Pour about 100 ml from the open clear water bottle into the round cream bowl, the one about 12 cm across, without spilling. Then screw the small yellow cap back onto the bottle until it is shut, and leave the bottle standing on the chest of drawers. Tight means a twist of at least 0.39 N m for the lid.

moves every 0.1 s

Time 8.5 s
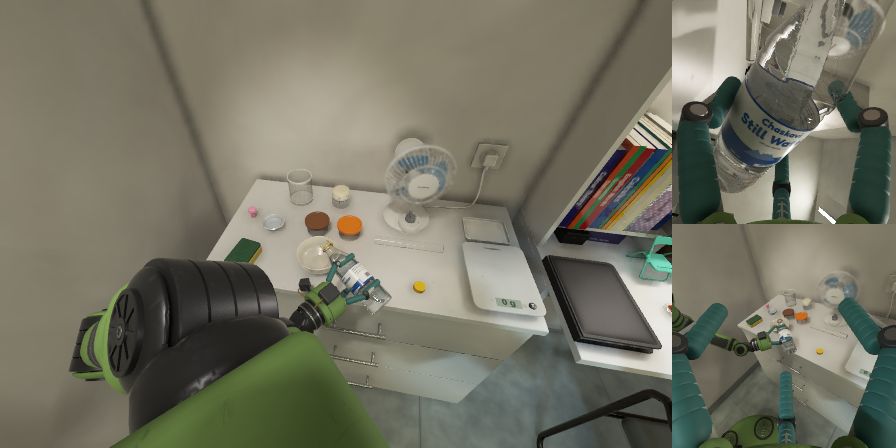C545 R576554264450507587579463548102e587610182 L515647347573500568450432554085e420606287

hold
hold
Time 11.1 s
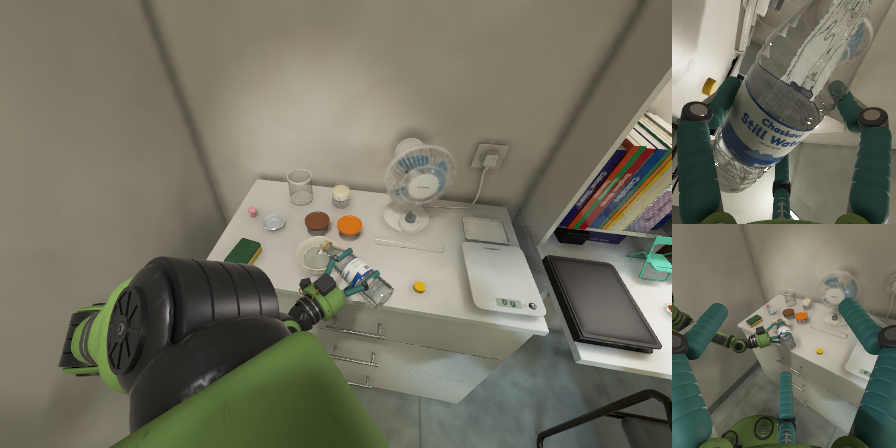C545 R576554264450507587579463548102e587610182 L515642347573500568443447562085e418604288

L500498499499500499500
L500498499
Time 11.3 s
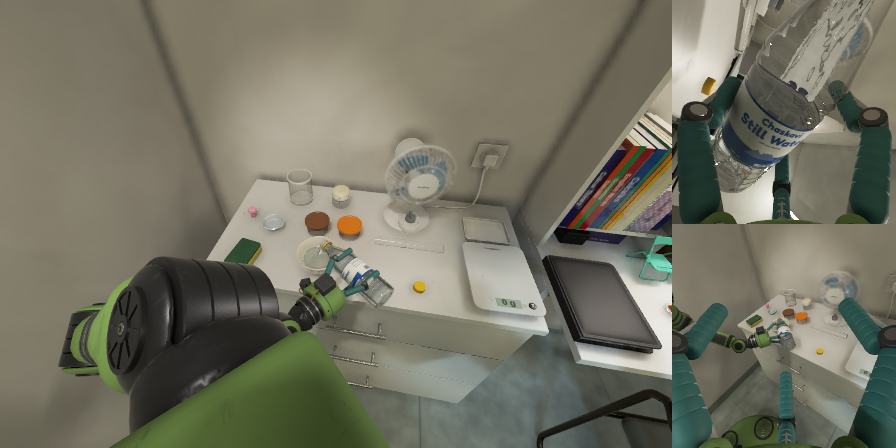C545 R576554264450507587579463548102e587610182 L515642347573500568442447562085e418604288

hold
L500498500
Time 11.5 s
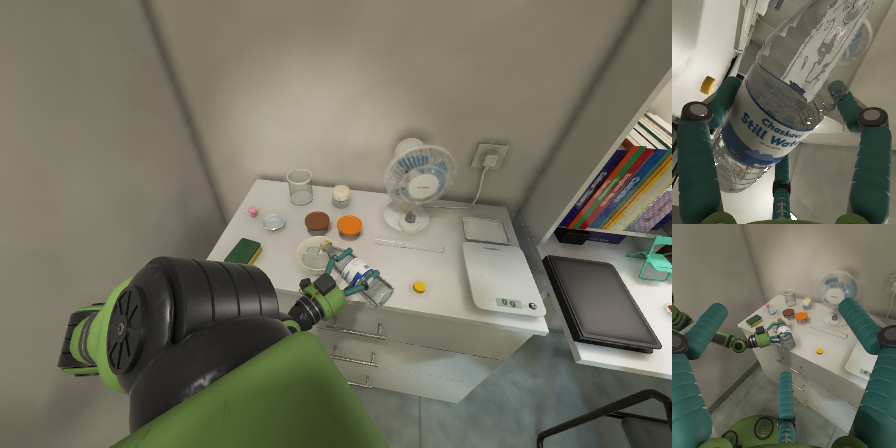C545 R576554264450507587579463548102e587610182 L515642347573500568442448562085e418604288

L500498500499500499500
hold
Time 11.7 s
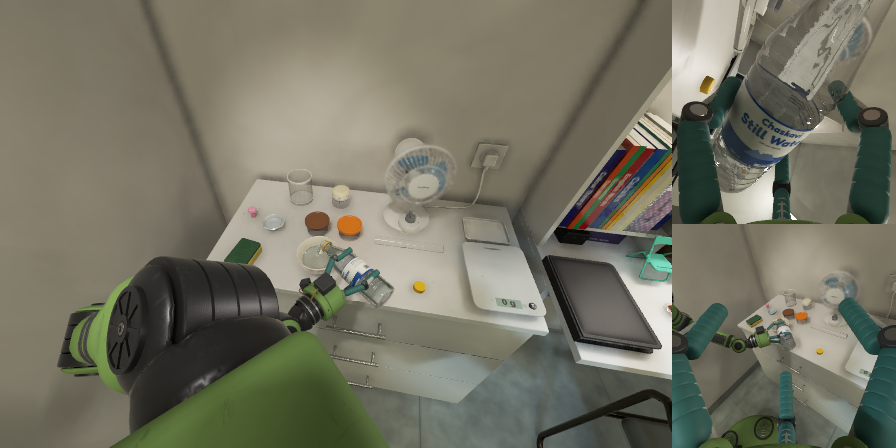C545 R576554264450507587579463548102e587610182 L515642347573500568442448563085e418604288

L500498500
hold
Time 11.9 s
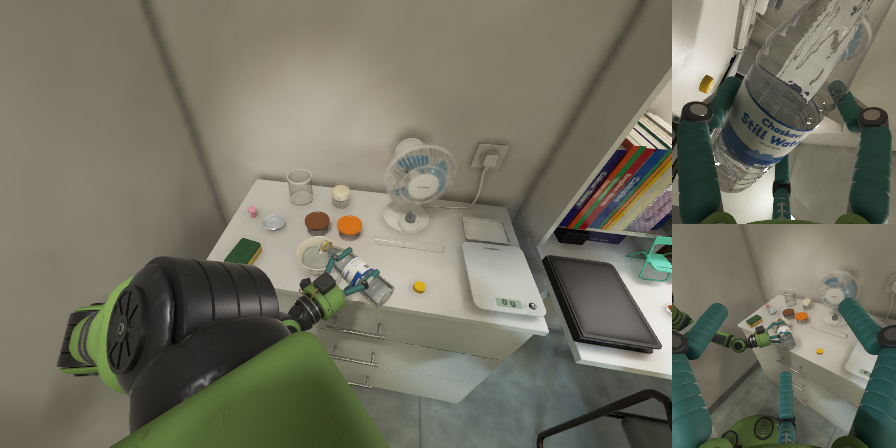C545 R576554264450507587579463548102e587610182 L515642347573500568442449563085e418604288

L500498500499500499500
hold
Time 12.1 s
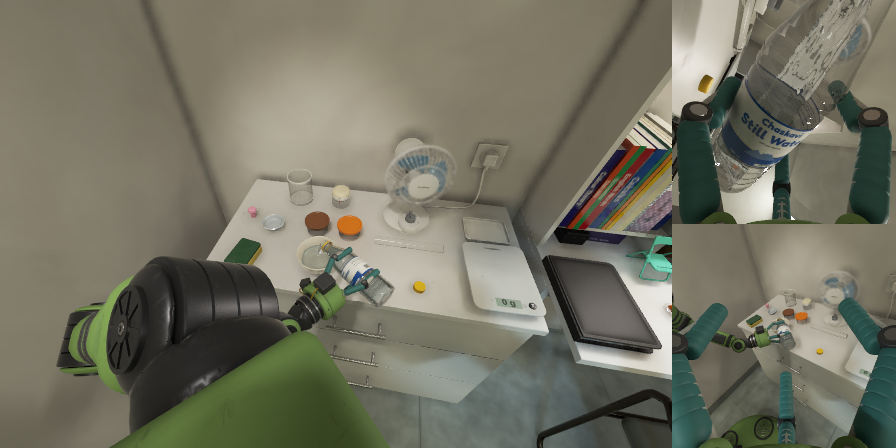C545 R576554264450507587579463548102e587610182 L515642347573500568442449563085e418603288

L500498500
hold
